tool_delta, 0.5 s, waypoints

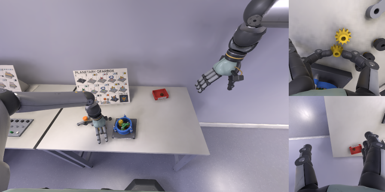R 337 348 384, 0 100 0, -100 0 2, 126, tips 0 -75 145, 23 74 147, 0 74 147, -23 74 147. L -295 733 362, 0 100 -3, -24 3 97, 19, tips 0 20 128, 23 -102 129, 0 -18 130, -23 -101 131. Base. Camera 745, 0 73 68, 100 0 0

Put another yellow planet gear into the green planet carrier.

R500500500i500500500m500500500 L500500500500500500494t500497499i500500500m500504498r500498498 B500500500
